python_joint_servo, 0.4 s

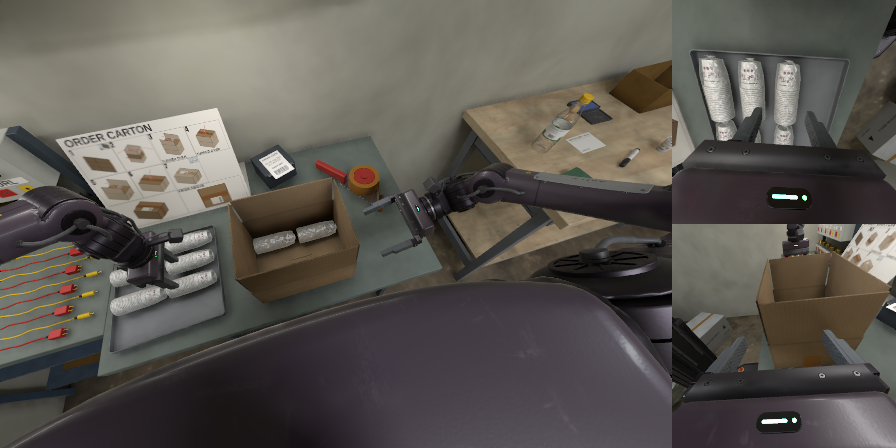R joints 26 83 -61 108 -30 49 29, 356 -199 190, 1 94 -34, 100 -1 0, 110. L joints 98 61 -124 105 -63 -4 42, 432 320 117, 2 1 -100, -100 -1 -2, 62. Torso joints 870. Base. Head -17 60. Camera 118 -19 714, 47 -15 -87, -30 -95 0
right.servo_j([0.456, 1.454, -1.071, 1.888, -0.522, 0.860, 0.501])
right.gripper.move(0.110)
left.servo_j([1.709, 1.072, -2.158, 1.833, -1.093, -0.071, 0.740])
left.gripper.move(0.062)
torso.move(0.870)
base.move(0.000, 0.000, 0.000)
head.move(-0.302, 1.049)

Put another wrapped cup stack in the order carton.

right.servo_j([0.455, 1.454, -1.072, 1.888, -0.522, 0.860, 0.500])
left.servo_j([1.678, 1.081, -2.171, 1.783, -1.060, -0.058, 0.685])
